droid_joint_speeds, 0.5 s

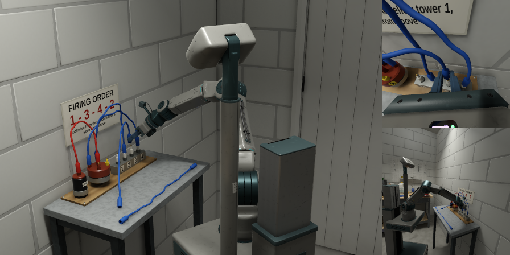R joints 31 44 47 89 16 21 -61, 742 115 136, 55 55 -63, 70 -72 -2, 16. Torso joints 453. Base. Camera -1043 820 850, 82 -47 -33, -50 -87 -2

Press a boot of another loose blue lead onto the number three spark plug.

[0.03, 0.07, 0.03, 0.05, -0.01, -0.08, -0.06, 1.00, 0.000, 0.000, 0.000, 0.000]
